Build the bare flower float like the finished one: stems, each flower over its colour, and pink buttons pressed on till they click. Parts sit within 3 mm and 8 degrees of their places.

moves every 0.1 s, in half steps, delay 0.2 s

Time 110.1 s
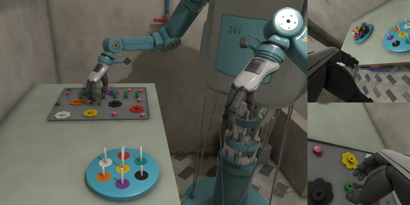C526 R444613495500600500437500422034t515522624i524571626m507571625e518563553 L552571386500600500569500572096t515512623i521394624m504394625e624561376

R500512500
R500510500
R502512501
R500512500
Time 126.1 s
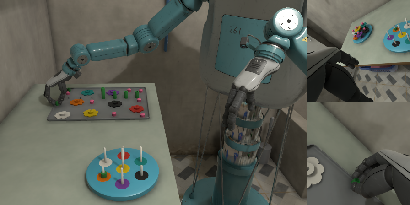C526 R402618492500600500400500493009t515542623i523565624m506567624e492559526 L552571386500600500569500572096t515512623i521394624m504394625e624561375

R504488495
R517480478500496500500t501508498m500496499
R538474457500490500500
R557476438500484500500
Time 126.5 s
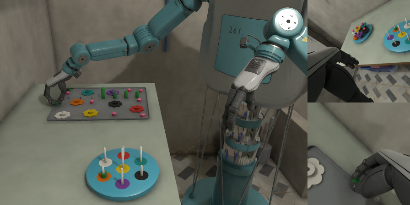C526 R403616491500600500400500492008t515543622i523565625m506566624e492559527 L551571386500600500569500572096t515512623i521394624m504394625e624561375

R566478426500476500500i500496499m500495499
R570480421501470498500
R573482420499468498500
R573484420499468498500e508506500
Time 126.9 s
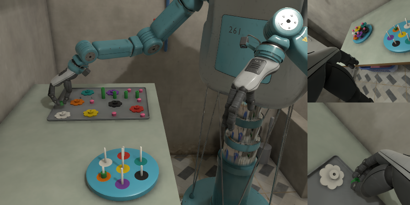C526 R413612480499600500402499481008t515543623i524565625m506566624e496562529 L552571386500600500569500572096t515512623i521394624m504394625e624561375

R571486419500468500500t501508497i499495499
R570484421500468500500
R571486419499468498500
R571488419499468498500
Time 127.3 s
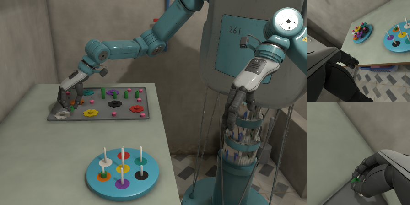C526 R431608460499600500410499456007t515543623i524564625m506566625e499565527 L552571386500600500569500572096t515512623i521394624m504394625e624561375

R571488419500468500500
R571488419500468500500
R571490419501468498500
R571490419499468498500
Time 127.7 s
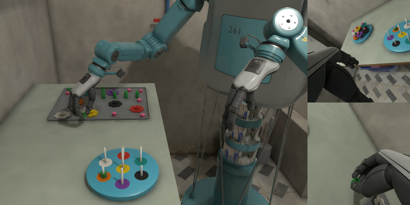C526 R446605443499600500423500436007t515543623i524564625m506565625e499567521 L552571386500600500569500572096t515512623i521394624m504394625e624561375

R573490420498468499500
R573492420500468500500
R573494420500468500500
R568498422500472500500
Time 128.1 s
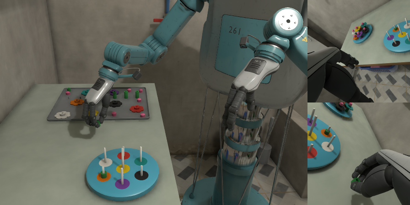C526 R459603428500600500438500422007t515543623i524564625m506565625e500568514 L552571386500600500569500572096t515512623i521394624m504394625e624561375

R561500429500480500500
R551504442499488498500
R537508461499494498500
R519508479
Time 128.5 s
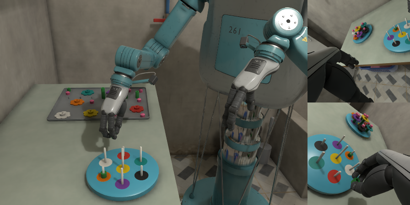C526 R475602410500600500456500410007t515543623i524564625m506565625e502568500 L552571386500600500569500572096t515512623i521394624m504394625e624561375

R507506492
hold
hold
hold
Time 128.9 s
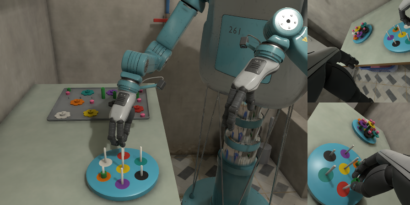C526 R479604406500600500457500410007t515543623i524564625m506565625e503569498 L552571386500600500569500572096t515512623i521394624m504394625e624561375

R501500504496500501500
R503502509487500502500
R505504512482500503500
R503506511485500502500
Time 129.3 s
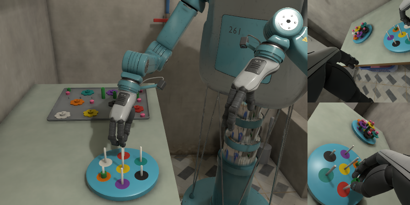C526 R479604406500600497457498410007t515543623i524564625m506565625e504569498 L552571386500600500569500572096t515512623i521394624m504394625e624561375

R500510506491500501500
R501512502
R500512500
R500510500
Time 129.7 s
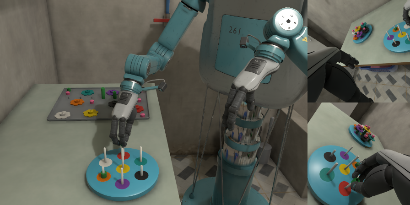C526 R480606408499599488457489410007t515543623i524564625m506565625e506572505 L552571386500600500569500572096t515512623i521394624m504394625e624561375

R500512500
R500514500
R500512500
R500510500
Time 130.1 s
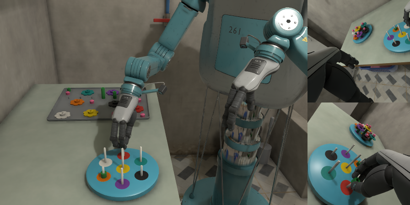C526 R480608408499599488457489410007t515543623i524564625m506565624e507572505 L552571386500600500569500572096t515512623i521394624m504394625e624561375

R500510500
R502512501
R502512501
R500512500
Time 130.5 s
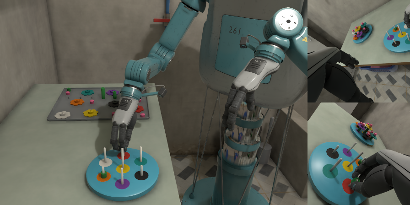C526 R480610408499599488457489410007t515543623i524564625m506565624e507572505 L552571386500600500569500572096t515512623i521394624m504394625e624561375

R499510502
R499510502t502508497i499495498m500495498
R500512500
R500510500
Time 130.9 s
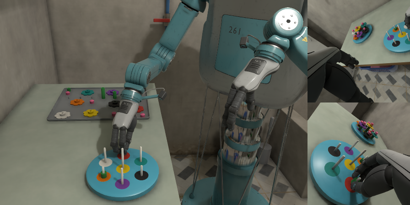C526 R480612408499599488457489410007t515543623i524564625m506565624e508572505 L552571386500600500569500572096t515512623i521394624m504394625e624561375

hold
hold
hold
Rt501504498i499497499m500498499
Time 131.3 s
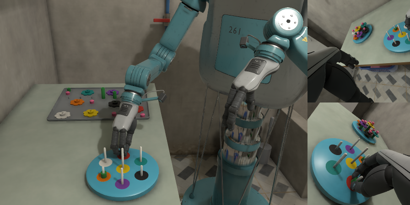C526 R480614408499599488457489410007t516543623i524564624m506565624e508573505 L552571386500600500569500572096t515512623i521394624m504394625e624561375

R500502500t500501500i500499500m500499500
Rt500499500i500501500m500501500
Rt500499500i500502500m500502500
Rt500498500i500502500m500503500
Rt500497500i500503500m500503500
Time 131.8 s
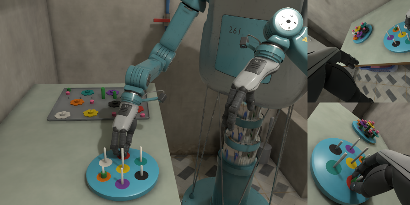C526 R480614408499599488457489410009t516541623i524565625m506566624e508573505 L552571386500600500569500572096t515512623i521394624m504394625e624561375

Rt500497500i500503500m500503500
Rt500494500
Rt500490501m500500501
Rt500491501i500499501m500499501
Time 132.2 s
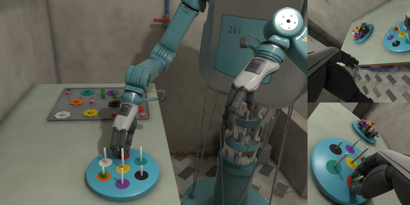C526 R480614408499599488457489410016t516538623i524569625m506570624e508573505 L552571386500600500569500572096t515512623i521394624m504394625e624561375

R500490500t499493501i500498501m500497501
R500470500
R497442503500502500500
R495414509500504500500t500499500
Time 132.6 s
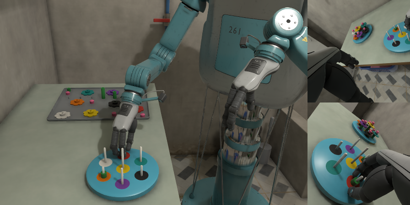C526 R480614408499599488457489410024t516529624i524568625m506569625e508573505 L552571386500600500569500572096t515512623i521394624m504394625e624561375

R484404524500508500500
R469410547502514499500
R456430568502518499500
R447452584502522499500
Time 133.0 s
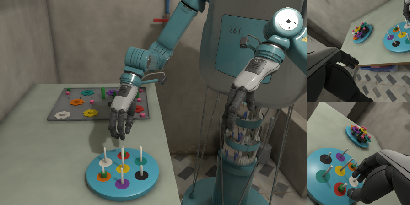C526 R478597410498599488455489412025t515527625i524567626m506567625e505571506 L552571386500600500569500572096t515512623i521394624m504394625e624561375

R443470591502524499500
R440484595504526499500
R437494596504526499500
R437500596502524499500
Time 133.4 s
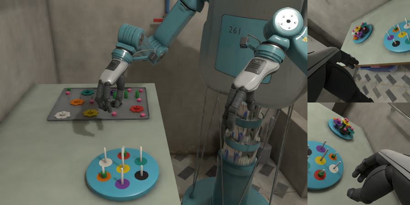C526 R466585429497599490439491421025t515527625i524567626m506567625e500567520 L552571386500600500569500572096t515512623i521394624m504394625e624561375

R439506596502524499500
R439510596504524499500
R440514595504526499500
R438518594502526499500
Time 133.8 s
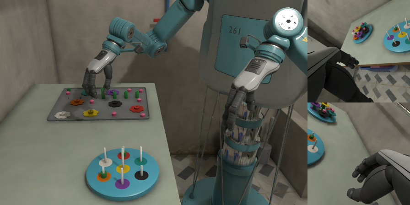C526 R453586450497600493426493433025t515527625i524567626m506567625e500563534 L552571386500600500569500572096t515512623i521394624m504394625e624561375

R438520594502524499500
R440522595502524499500
R440526595504526499500
R440528595504526499500
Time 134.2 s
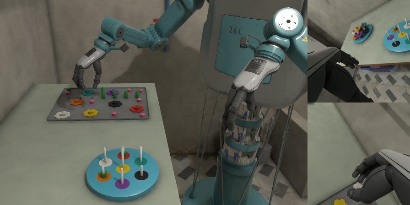C526 R440590471497600495415495448025t515527625i524567626m506567625e503560544 L552571386500600500569500572096t515512623i521394624m504394625e624561375

R440528595502524499500
R440530593502524501500
R440532593502526501500
R442534593502526499500
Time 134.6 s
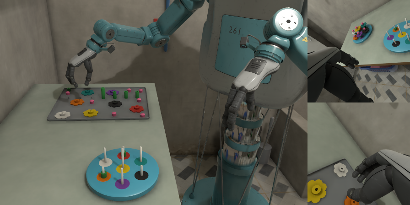C526 R427595491498600497407497464025t515527625i524567626m506567625e505558549 L552571386500600500569500572096t515512623i521394624m504394625e624561375

R441536591502524499500
R441538591502524499500
R444538587502522499500
R448538580502514499500
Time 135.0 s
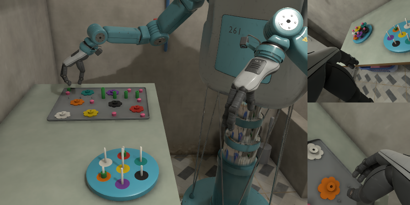C526 R414603511499600499402498482025t515527625i524567626m506567625e503557549 L552571386500600500569500572096t515512623i521394624m504394625e624561375

R457536564502508499500
R470530543
R484520526
R495510511
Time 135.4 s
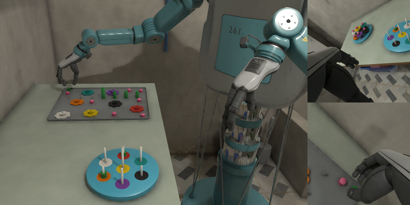C526 R404611527500600500400500491025t515527625i524567626m506567625e497554547 L552571386500600500569500572096t515512623i521394624m504394625e624561375

hold
hold
hold
R500500500
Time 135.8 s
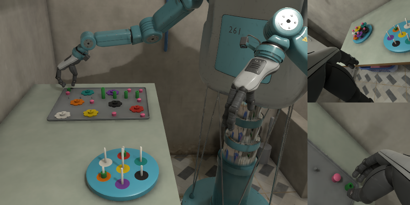C526 R403613529500600500400500491025t515527625i524567626m506567625e497554546 L552571386500600500569500572096t515512623i521394624m504394625e624561375

R499504502
R499508502
R500510500
R500510500
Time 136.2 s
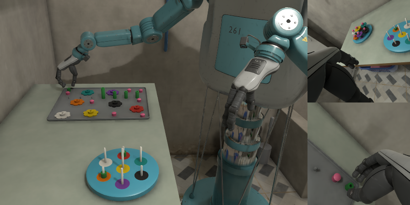C526 R403614529500600500400500492025t515527625i524567626m506567625e497554546 L552571386500600500569500572096t515512623i521394624m504394625e624561375

R500512500
R500512500
R500510500
R500510500
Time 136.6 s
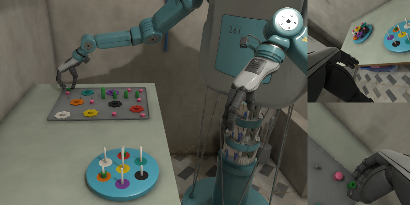C526 R403616529500600500400500491025t515527625i524567626m506567625e497555545 L552571386500600500569500572096t515512623i521394624m504394625e624561375

R500510500
R500510500
hold
hold
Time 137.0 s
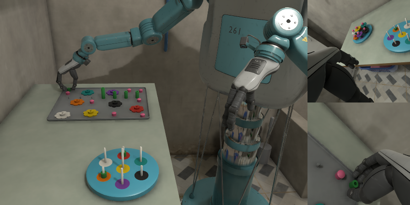C526 R403618529500600500400500491025t515527625i524567626m506567625e496555544 L552571386500600500569500572096t515512623i521394624m504394625e624561375

hold
Rt500505500i500494500m500495500
hold
Rt500505500i500494500m500495500
Rt500505500i500494500m500495500
Rt500505500i500494500m500495500
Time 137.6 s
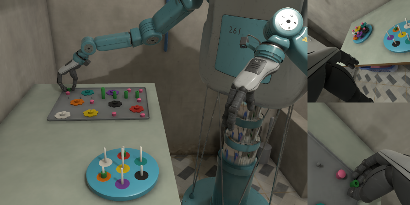C526 R403618529500600500400500491016t515531625i524562626m506563625e496555544 L552571386500600500569500572096t515512623i521394624m504394625e624561375

Rt500505500i499493500m500495500
Rt500502499i499498499m500499499
Rt500507497i499497498m500497498
Rt501512496i499496498m500495497
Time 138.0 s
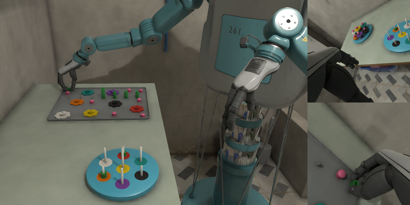C526 R403618529500600500400500491009t515534625i524557626m506559626e496555544 L552571386500600500569500572096t515512623i521394624m504394625e624561375

Rt502515495i499494498m500494497
R501496498t502513496
R503486497m500493497
R511474485
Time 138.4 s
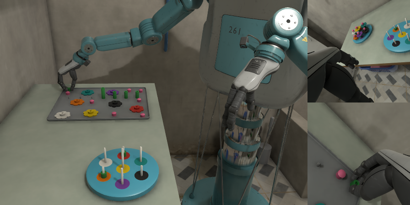C526 R403618529500600500400500491007t515536624i524557626m506559625e496555544 L552571386500600500569500572096t515512623i521394624m504394625e624561375

R525466460500496500500i498494498
R540466437500492500500
R549468421500486500500
R553470414498480499500e519506512
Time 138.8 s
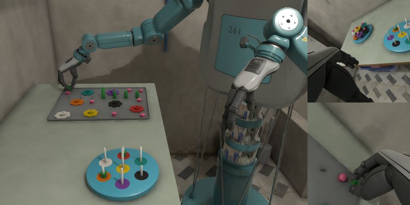C526 R405614525500600500400500490007t515535624i524556625m507559625e499556546 L552571386500600500569500572096t515512623i521394624m504394625e624561375

R557474411498476499500
R557476409501474498500
R558478407501474498500
R557478409498476499500
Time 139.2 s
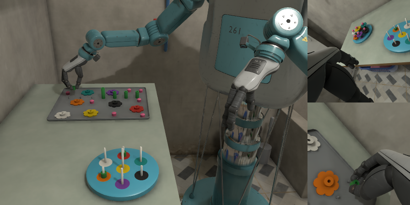C526 R418607505499600500403499475007t515535624i524557626m507559625e504558549 L552571386500600500569500572096t515512623i521394624m504394625e624561376

R557480409498476499500
R557480409498476499500
R557482409501474498500
R557484409501474498500
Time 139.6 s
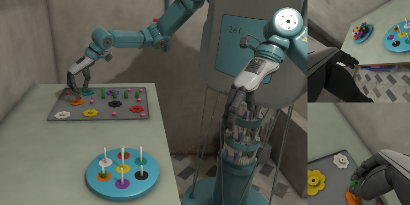C526 R429602487499600500408499460007t515535624i524557626m507559625e505560547 L552571386500600500569500572096t515512623i521394624m504394625e624561376

R557484409498476499500
R558486407498476499500
R558486407498474499500
R557488409500474500500
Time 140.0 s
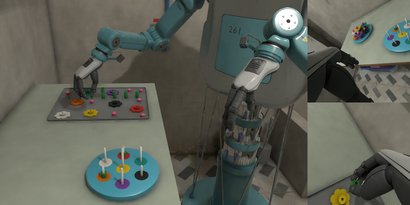C526 R441599468500600500417500444007t515535624i524557626m507559625e503563540 L552571386500600500569500572096t515512623i521394624m504394625e624561376

R557488409500476500500
R558490407499476498500
R558490407499476498500
R557492409500476500500
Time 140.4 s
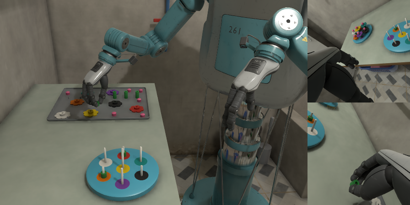C526 R455596446499600500431500428007t515535624i524557626m507559625e500566526 L552571386500600500569500572096t515512623i521394624m504394625e624561376

R557494409500474500500
R560494407498474499500
R560496407498476499500
R558500407500476500500
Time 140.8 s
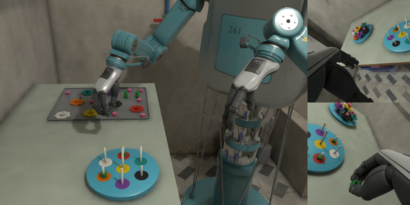C526 R466594428500600500443500418007t515535624i524557626m507559625e500567514 L552571386500600500569500572096t515512623i521394624m504394625e624561376

R558504407500476500500
R558506407498476499500
R557512409498478499500
R555520414500482500500e503480436
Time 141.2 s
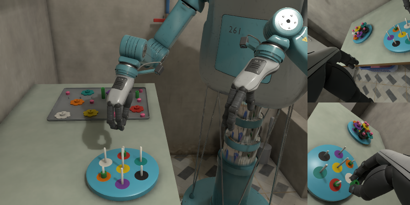C526 R480594406500600500461500408007t515535624i524557626m507559625e502567494 L552571386500600500569500572096t515512623i521394624m504394625e624561376

R549530423500486500500e489472447
R535536442e495480461
R521536467498498499500e506494479
R510528486
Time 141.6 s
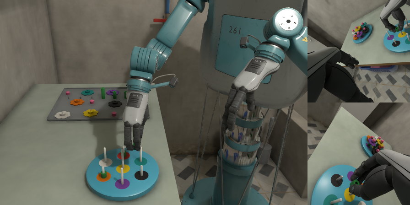C526 R491599388500600501473501404007t515535624i524557626m507559625e502562482 L552571386500600500569500572096t515512623i521394624m504394625e624561375

R503514497
hold
hold
hold
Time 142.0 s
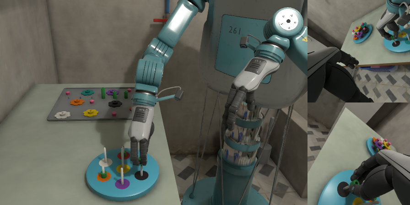C526 R493604385500600500473500404007t515535624i524557626m507559625e503562481 L552571386500600500569500572096t515512623i521394624m504394625e624561375

hold
R498502499
R498506499
R501508498
R502510501
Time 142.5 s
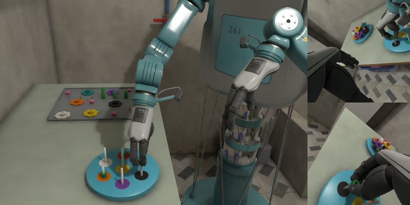C526 R493605385500600500473500404007t515535624i524557626m507559625e503563481 L552571386500600500569500572096t515512623i521394624m504394625e624561376

R500512500
R500512500
R500512500
R500512500
